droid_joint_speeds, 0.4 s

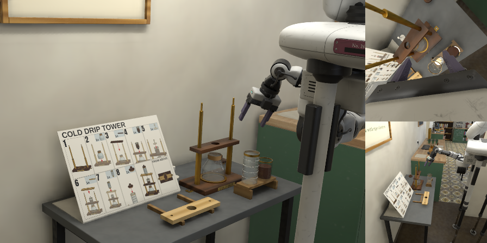R joints 86 88 -69 127 -88 84 64, 660 -117 270, 40 15 -91, -31 -91 -28, 80. Torso joints 633. Base. Camera -624 1026 679, 81 -53 -24, -53 -84 5

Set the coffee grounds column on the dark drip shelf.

[0.31, -0.27, 0.11, -0.03, 0.14, -0.06, -1.06, 0.27, 0.000, 0.000, 0.000, 0.000]
